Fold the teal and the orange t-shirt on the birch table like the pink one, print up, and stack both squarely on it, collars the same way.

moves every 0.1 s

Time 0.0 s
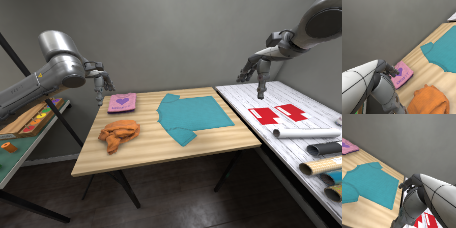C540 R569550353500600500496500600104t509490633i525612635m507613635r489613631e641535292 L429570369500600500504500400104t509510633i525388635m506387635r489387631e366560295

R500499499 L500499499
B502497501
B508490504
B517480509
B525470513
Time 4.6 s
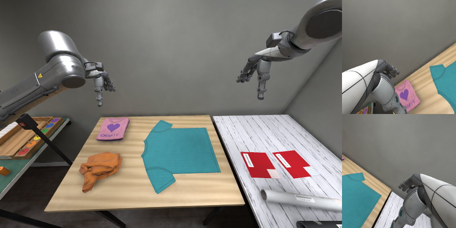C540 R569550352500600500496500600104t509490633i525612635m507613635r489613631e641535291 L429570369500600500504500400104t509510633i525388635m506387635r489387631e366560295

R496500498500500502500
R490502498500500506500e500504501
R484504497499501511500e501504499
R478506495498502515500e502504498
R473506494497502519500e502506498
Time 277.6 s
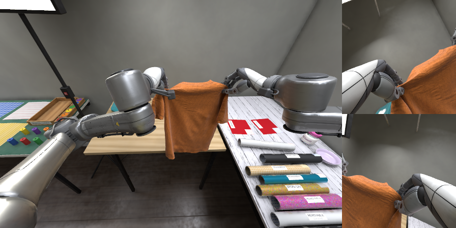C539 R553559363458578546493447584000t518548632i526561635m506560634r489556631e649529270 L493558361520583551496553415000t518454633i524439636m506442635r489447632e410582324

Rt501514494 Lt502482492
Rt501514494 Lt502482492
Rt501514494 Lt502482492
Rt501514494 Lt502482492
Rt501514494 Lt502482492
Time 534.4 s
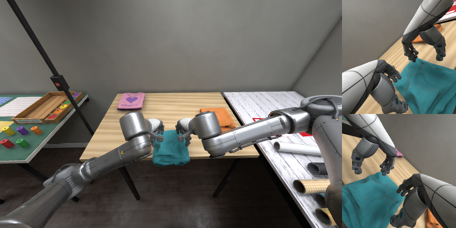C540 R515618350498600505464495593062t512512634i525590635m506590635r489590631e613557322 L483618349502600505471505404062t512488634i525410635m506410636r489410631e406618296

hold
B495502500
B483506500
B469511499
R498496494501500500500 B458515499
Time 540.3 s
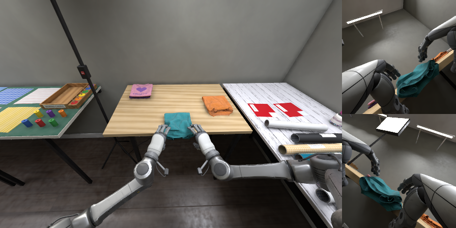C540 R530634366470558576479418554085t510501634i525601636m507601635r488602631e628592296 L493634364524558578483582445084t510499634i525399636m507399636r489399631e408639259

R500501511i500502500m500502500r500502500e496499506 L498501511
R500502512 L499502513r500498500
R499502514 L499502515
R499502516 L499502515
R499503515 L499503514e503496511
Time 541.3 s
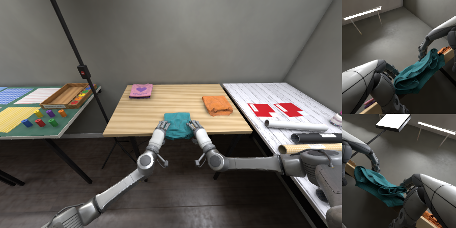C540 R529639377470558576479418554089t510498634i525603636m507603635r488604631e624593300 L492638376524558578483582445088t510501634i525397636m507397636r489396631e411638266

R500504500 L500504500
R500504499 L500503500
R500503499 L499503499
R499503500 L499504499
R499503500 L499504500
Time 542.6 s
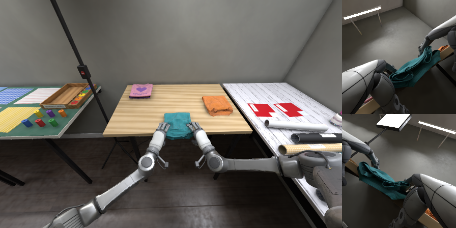C540 R530642378470558576479418554089t510498634i524604635m507603635r488604631e623595300 L492642376524557578483582445089t510501634i525396635m507396635r489396631e411638265

R499503499 L499503499
R499502498501500500500i501499500 L499502498501500500500
R499501498502500501500 L500501498502500499500
R499500497502500501500i500497500 L500501498502500499500
R499500497502500500500 L500500497502500499500
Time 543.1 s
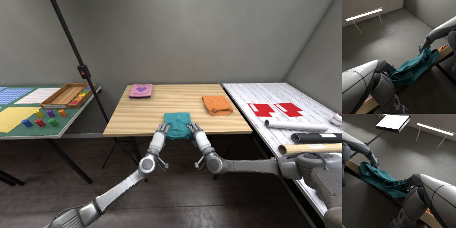C540 R529643377470555578480417552090t510498634i525605635m506604635r488604631e622596299 L492643376524555580484583447089t510501634i524396635m507396635r489396631e411638265

R499501497502500501500i500497501e497501502 L500500496502500499500
R500501496503500501500 L500501496503500499500i501502500
R500500496504500501500 L500501497504500499500
R499501496503500501500 L500501497504500499500
R499501496503500501500 L500501496503500499500i500502501
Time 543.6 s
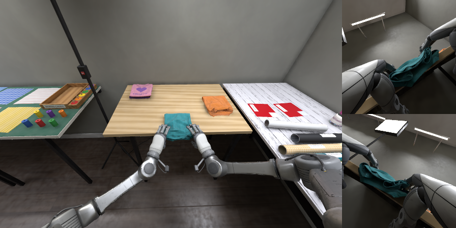C540 R529644375469550580482414547090t510498634i525604635m506604635r488604631e621598299 L493644374525550583486587452089t510501634i525396635m507396635r489396631e410638265

R499501496504500501500i500497500 L500500495503500499500
R499500496504500501500 L500500496503501499500
R499501496503500501500 L500501497503501499500
R500501497502500501500i500497501 L500501497503500499500i500502500
R500500497502500501500 L500501497
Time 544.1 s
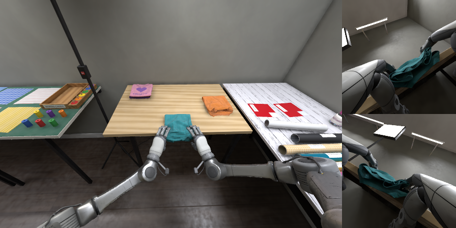C540 R529644374468545583484411542090t510498634i525604635m506604635r488604631e620601298 L493644373526545586487590457089t510501634i525396636m507396635r489396631e409637266

R499500497502500501500 L500500497502500500500
R499500498502500500500 L499500497502500500500
hold
hold
Ri500497500
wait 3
R500500499
R500499499 L500499499
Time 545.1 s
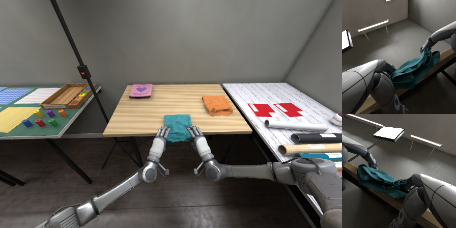C540 R529645373467542584484409539089t510498634i525604635m506604635r488604631e619602297 L493645372526543587487590459089t510501634i525396635m507396635r489396631e408637266

R500496499 L500495499
R500492499i500496500m500498500r500498500 L499492500t500499500i500503500m500501500r500502500
R500489500t500501500i500499500m500499500r500497500 L499490500i500501500r500504500
R499489500t500505500i500497500m500498500r500494500 L499490500t500492501i500504501m500502500r500506500
R499492500t500500499i500498500r500499500 L500492500t500498500i500503500m500503500r500502500
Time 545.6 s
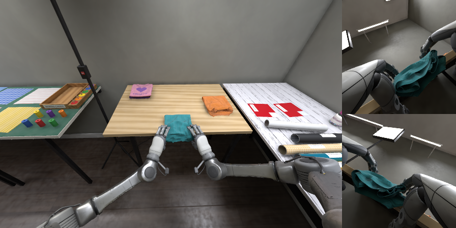C540 R529641374467542584484409539085t510500634i525601635m506602635r488600631e621600297 L493641372526543586487590459085t510499634i525399636m507397635r489400631e408637265

R499495501t500501500i500495500m500495500r500497500 L500494501t500497500i500504500m500505500r500504500
R499496501t501504500i500495500m500495500r500496500 L500496501t500499499m500505500r500504500
R499496500i500495500m500495500r500495500 L500496500t500498500i500504500m500505500r500505500
R499496500i500495500m500495500r500495500 L500496500t501497500m500505500r500504500
R499496500t501504500i500495500m500495500r500495500 L500496500t501496500i500504500m500505500r500505500
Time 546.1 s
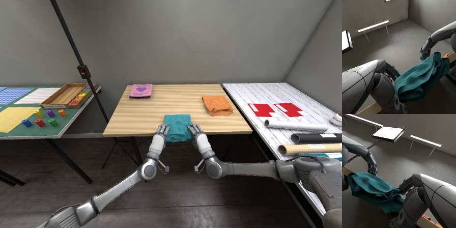C540 R529639374467542584484409539073t511505634i525593635m506595635r488594631e621599298 L493639373526543587487590459073t511495634i525405636m506405635r489406631e408637266

R499496500t501504500i500495500m500495500r500495500 L500496500i500504500m500505500r500505500
R499496499t501505500i500495500m500495500r500495500 L500496499t501496500i500504500m500505500r500505500
R499496499t501505500i500496500m500495500r500495500 L500496499t501496500i500504500m500505500r500504500
R499496498t501506500i500495500m500495500r500495500 L500496498t501495500i500504500m500505500r500505500
R499496498i500495500m500495500r500495500 L500496498t501496500i500505500m500505500r500504500
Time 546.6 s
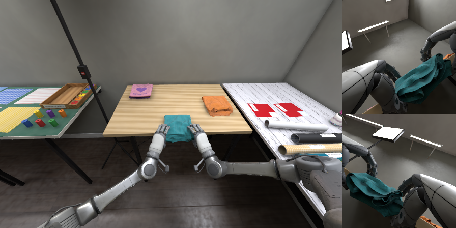C540 R529637374467542584484409539058t512512634i525586635m506587635r489586631e622599298 L493637373526543587487590459060t512488634i525412636m506413636r489414631e409637265

R500496498t501505500i500495500m500495500r500495500 L500496498t501495500i500505500m500505500r500505500
R500496498t501504500i500496500m500495500r500496500e500496503 L500496498t501496500i500505500m500505500r500504500
R499496498t501505500i500495500m500495500r500496500 L500496498t501495500i500505500m500505500r500505500
R499496498t501504500i500495500m500495500r500496500 L500496498t501496500i500506500m500505500r500505500
R499496498t501505500i500495500m500495500r500495500 L500496498t501495500i500506500m500505500r500505500
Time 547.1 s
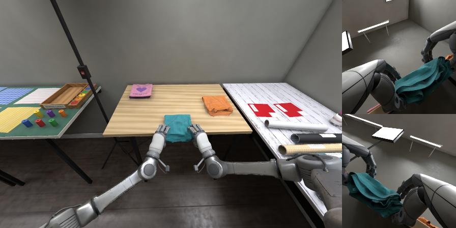C540 R529636373467542584484409539043t513519634i525578635m506579635r489579631e622597298 L494636372526543587487590459045t513482634i525420636m506421636r489421631e409637265

R499496498i500496500m500495500r500495500 L500496498t501493500i500506500m500505500r500504500
R499496498t501505500i500495500m500495500r500495500 L500496498t501495500i500506500m500505500r500505500
R499496498i500495500m500495500r500495500 L501496498t501496500i500505500m500505500r500504500
R499496498t501505500i500495500m500495500r500495500 L501496498t501495500i500505500m500505500r500505500
R499496498t501507500i500496500m500495500r500496500 L500496498t501492501i500505500m500505500r500504500
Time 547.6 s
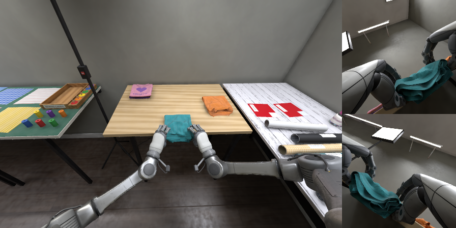C540 R528634373467542584484409539029t515526634i525570635m506571635r489571631e623597298 L494634372526543587488590459029t515474634i525429636m506429636r489429631e409638264

R499495498t501505500i500495500m500495500r500496500 L500496498t501495501i500505500m500505500r500505500
R499495498t501504500i500495500m500496500r500496500 L500496498t501495500i500505500m500504500r500505500
R499496498t501505500i500495500m500496500r500495500 L500496498t501494500i500505500m500505500r500505500
R499496498t501507500i500496500m500496500r500495500 L500496498t501493500i500505500m500504500r500504500
R499496498t501504500i500495500m500495500r500495500 L500496498t501494500i500505500m500505500r500504500
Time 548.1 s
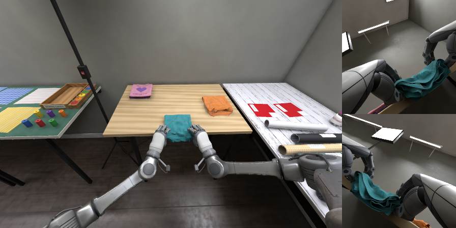C540 R528632372467542584484409539015t516533634i525564636m506564635r489565631e623596298 L494633371526543587487590459013t516466635i525436636m506436636r489436631e410638264

R499496498t501504500i500494500m500495500r500495500 L500495498t501494499i500507499m500506499r500505500
R499496498t501504501i500494500m500495500r500495500 L500496498t501494499i500507499m500506499r500505500
Ri500493500m500495500r500495500 L499498498t501494499i500507499m500506499r500505500
Rt501506500i500493499m500494500r500494500 Lt500498500i500507499m500506500r500505500
Rt501508499i499493498m500494499r500494500 L499499499i499508498m500506499r500505500
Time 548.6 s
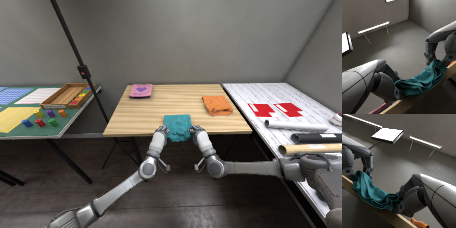C540 R528631372467542584484409539003t516537636i526557636m506556636r489556632e624596298 L494631370526543587487590459005t516463636i526443637m507443637r489444631e410638263

Rt501507499i499495499m500496499 Lt501494499i499505499m500503499r500505500
Rt502515496i498491497m500496498 Lt502483495i497508497m500505497
Rt503524491i496486494m500493496 Lt503474491i496512495m499507496
Rt504530488i495484493m499491495 Lt504469489i496515494m499509495
Rt504529488 Lt504470489
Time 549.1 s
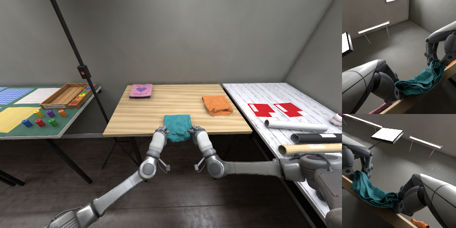C540 R528631372467542584484409539000t517539635i525556636m507555636r489551632e624596298 L494631370526543587487590459003t516464636i525446636m506444636r489449631e410638263

Rt503528489 Lt504470488
Rt503528489 Lt504470489
Rt503528489 Lt504470489
R499498499t503528489 L500498499t504470489
R499493501499500500500t503528489 L500493501499500500500t504470489
R500488503497500499500t503528489 L499488504497500501500t504470489
R500485505496500498500t503528489 L499485505497500501500t504470489
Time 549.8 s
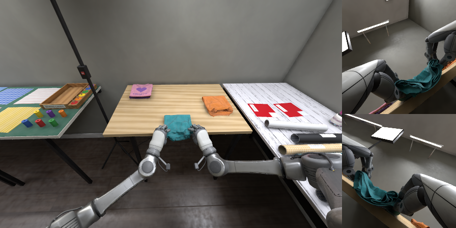C540 R528629372467544584484410541000t517540635i522557636m506554636r489551632e624594298 L494629371526544586487590458002t516463636i525445636m506444636r489449631e411639263

R499484505496500498500t503528489 L499484505496500501500t504470489
R499483506496500499500t503528489e504485507 L499482506496499501500t504470489
R499481508495500499500t503528489 L499481508495499502500t504470489
R499480510494500497500t503528489 L499480510494500502500t504470489
R500479511493500497500t503528489 L499479511493500502500t504470489
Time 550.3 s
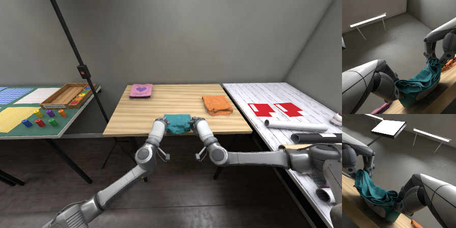C540 R528621376469552579481415549000t517540635i522557636m506554636r489551632e627586301 L494621375525552582485585450002t516463636i525445636m506444636r489449631e412637269

R499478512493500497500t503528489 L499478512493500502500t504470489
R498478514493500497500t503528489e501476511 L500478513492500503500t504470489
R499478515492500497500t503528489 L500479514491500503500t504470489
R499479515492500497500t503528489 L499479515492499503500t504470489
R499481514492500497500t503528489 L499481515492499503500t504470489e496475533
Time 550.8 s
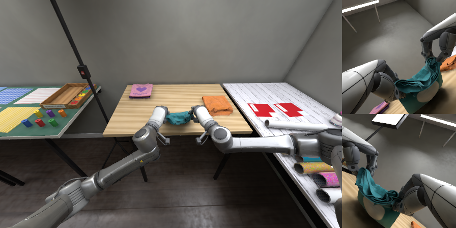C540 R527610384472565571476424561000t517540635i522557636m506554636r489551632e628573306 L494610383522565573481576438002t516463636i525446636m506444636r489449631e409626287

R498482514493501497500t503528489 L499482514492500503500t504470489e496474531
R498484514493501497500t503528489 L499484513493500502500t504470489e498477526
R499486513494500497500t503528489 L499486513494500502500t504470489
R499488511495500497500t503528489 L499488512494500502500t504470489
R500490510495500498500t503528489 L499490511495500502500t504470489
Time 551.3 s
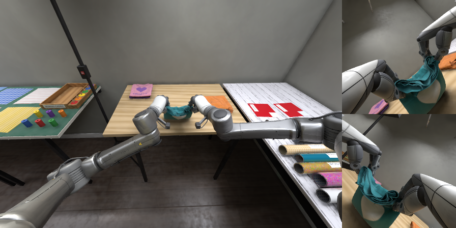C540 R527602392476576561472435571000t517540635i522557636m506554636r489551632e626561311 L494602391519576562478565427002t516463636i525446636m506444636r489449631e408614300

R499491510495500498500t503528489 L499491509495500501500t504470489
R499492509496500498500t503528489 L499492508496500501500t504470489
R499494504t503528489 L499494504498500501500t504470489
R500497500t503528489 Lt504470489
Rt503528489 Lt504470489
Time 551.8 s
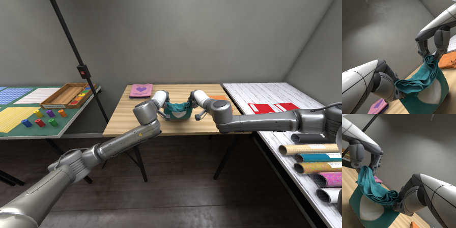C540 R527599396478580556471440574000t517539635i522557636m506554636r489551632e624556313 L494600395518580558477560424002t516463636i525446636m506444636r489449631e408609305

Rt503528489 L499499499t504470489
Rt503528489 Lt504470489
Rt503528489 Lt504470489
R499498499t503528489 L499498499t504470489
R499492500498500499500t503528489 L499492500498500501500t504470489
R498486501496500498500t503528489e496482505 L498486501496500501500t504470489
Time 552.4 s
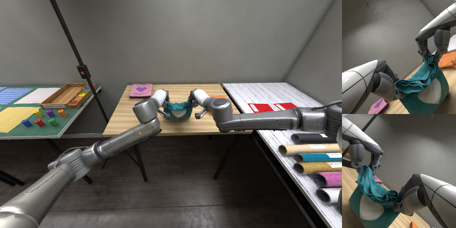C540 R527598396478581554470441575000t517539635i522557636m506554636r489551632e624555313 L493598395517581556476559422002t516463636i525446636m506444636r489449631e408608306

R497483501496501498500t503528489e495477506 L497483501496500501500t504470489e500490508
R496483501496501498500t503528489e494478506 L496483501496500502500t504470489e498483512
R495483501495500498500t503528489e493479505 L496483501495500502500t504470489e496479514
R494483501495500498500t503528489e493479505 L495484501495500502500t504470489e497480512
R493485500495500498500t503528489e491479506 L493485500495500502500t504470489e497483510
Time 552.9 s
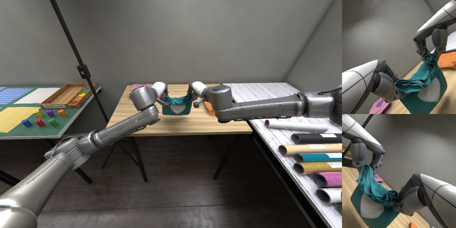C540 R525590397481586547469449580000t517539635i522557636m506554636r489551632e621543315 L491590396514586549475551418002t516463636i525446636m506444636r489449631e407599312

R492486500495500498500t503528489 L492486500495500502500t504470489e496483509
R491487499496500498500t503528489 L491487499496500501500t504470489
R489488498497500498500t503528489 L488489498497500501500t504470489
R484489496498500499500t503528489 L484490496497500501500t504470489
R480490495498500499500t503528489 L481490495497500501500t504470489
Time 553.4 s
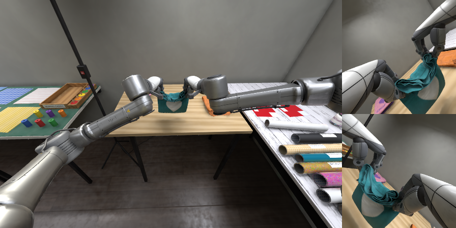C540 R518584396484590541467455583000t517539635i522557636m506554636r489551632e616534318 L485584395513590542474544414002t516463636i525446636m506444636r489449631e403592314

R478491494497500498500t503528489 L477490494497500501500t504470489
R475491492497500498500t503528489e480489512 L475491493497500501500t504470489
R473492492498500499500t503528489e476490513 L473492493497500501500t504470489
R472493492498500499500t503528489e475491513 L472494493497500501500t504470489
R473495492497500499500t503528489e476492512 L473495492497500501500t504470489
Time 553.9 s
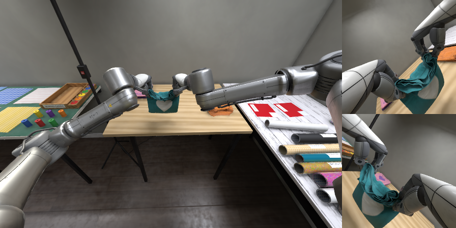C540 R504580392486592537466461585000t517539635i522557636m506554636r489551632e606528324 L471580391512592537473539412002t516463636i525446636m506444636r489449631e393587310

R474496492497500499500t503528489e476493511 L474496492t504470489
R476497493t503528489e478496510 L475497493498500501500t504470489
R477498493t503528489 L476498493t504470489
R478498493499500500500t503528489 L478497493t504470489
R479498493t503528489 L479498494t504470489
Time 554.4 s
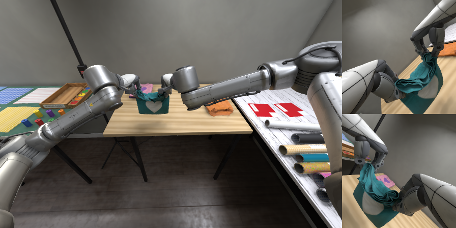C540 R491579389486593534466464587000t517539635i522557636m506554636r489551632e594526329 L458579388511593535473537411002t516463636i525446636m506444636r489449631e382585303

R480498494500500499500t503528489 L480499494499500500500t504470489
R481499494t503528489 L481499493t504470489
R482499494499500500500t503528489e480498506 L482498494499500501500t504470489
R483498494499500500500t503528489e482497505 L483498495t504470489
R485498494t503528489e485498504 L484499495t504470489
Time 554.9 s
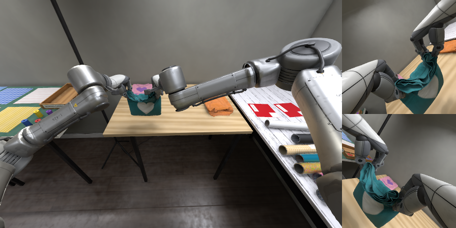C540 R481580386487594533466465587000t517539635i522557636m506554636r489551632e584525332 L447580385511593534473536411002t516463636i525446636m506444636r489449631e375583296

R486499494t503528489 L486499494499500500500t504470489
R488499495t503528489 L487498495t504470489
R488499495499500500500t503528489 L488499495499500501500t504470489
R488498495t503528489 L489499495t504470489
R490499496t503528489 L490498496t504470489
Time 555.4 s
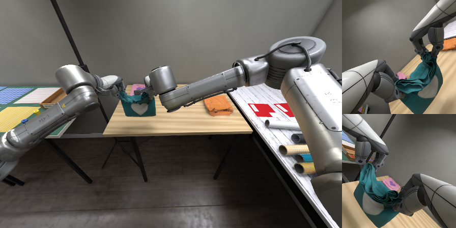C540 R473579383487594532466466587000t517539635i522557636m506554636r489551632e577524334 L440579382510594533473534410002t516463636i525446636m506444636r489449631e369582291

R495499497t503528489 L493498497t504470489
Rt503528489 Lt504470489
Rt503528489 Lt504470489
Rt503528489 Lt504470489
Rt503528489 Lt504470489
Rt503528489 L501499499t504470489
Rt503528489 L502499499t504470489
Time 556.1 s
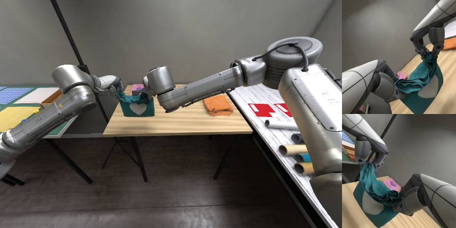C540 R472579383487594532466466587000t517539635i522557636m506554636r489551632e576525334 L439579382510594533473534410002t516463636i525446636m506444636r489449631e368581290

R502499499t503528489 Lt504470489
Rt503528489 L502499499t504470489
Rt503528489 Lt504470489
Rt503528489 Lt504470489
Rt503528489 Lt504470489
Rt503528489 Lt504470489
Rt503528489 Lt504470489
Rt503528489 Lt504470489
Rt503528489 Lt504470489
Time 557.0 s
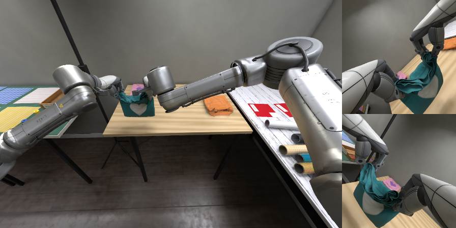C540 R473579383487594532466466587000t517539635i522557636m506554636r489551632e576525334 L439579382510594533473534410002t516463636i525446636m506444636r489449631e369581290

Rt503528489 Lt504470489 B504501500
Rt503528489 Lt504470489 B510502500
Rt503528489 Lt504470489 B518504500
Rt503528489 Lt504470489 B525505500
Rt503528489 Lt504470489 B531506500
